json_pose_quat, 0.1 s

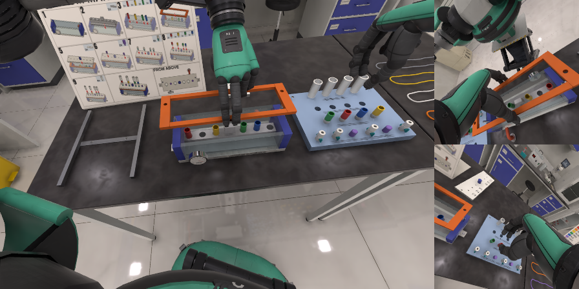R 509 -143 1013, 0 -1 -100, 94 33 -1, 23, tips 15 28 124, 23 66 125, 6 66 125, -10 40 66, -21 40 60. L 431 103 961, -4 -2 -100, 90 43 -4, 91, tips 14 8 124, 24 -97 126, 6 -98 126, -10 -43 56, -22 -42 51. Base. Head 17 46. Camera 154 23 1231, 52 21 -83, 29 -96 -6
{"right": {"position": [0.509, -0.143, 1.013], "rotation": [0.001, 0.578, 0.816, -0.005], "gripper": 0.023, "thumb": [0.015, 0.028, 0.124], "index": [0.023, 0.066, 0.125], "middle": [0.006, 0.066, 0.125], "ring": [-0.010, 0.040, 0.066], "little": [-0.021, 0.040, 0.060]}, "left": {"position": [0.431, 0.103, 0.961], "rotation": [0.011, -0.533, -0.846, 0.017], "gripper": 0.091, "thumb": [0.014, 0.008, 0.124], "index": [0.024, -0.097, 0.126], "middle": [0.006, -0.098, 0.126], "ring": [-0.010, -0.043, 0.056], "little": [-0.022, -0.042, 0.051]}, "base": [0.000, 0.000, 0.000], "head": [0.300, 0.800]}

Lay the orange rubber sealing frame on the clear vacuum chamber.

{"right": {"position": [0.509, -0.143, 1.014], "middle": [0.007, 0.067, 0.125], "ring": [-0.010, 0.041, 0.065], "little": [-0.022, 0.039, 0.059]}, "left": {"position": [0.434, 0.093, 0.948], "rotation": [0.008, -0.551, -0.834, 0.014], "gripper": 0.076, "thumb": [0.015, 0.001, 0.126], "index": [0.024, -0.092, 0.127], "middle": [0.006, -0.095, 0.126], "ring": [-0.010, -0.043, 0.055], "little": [-0.021, -0.041, 0.051]}}
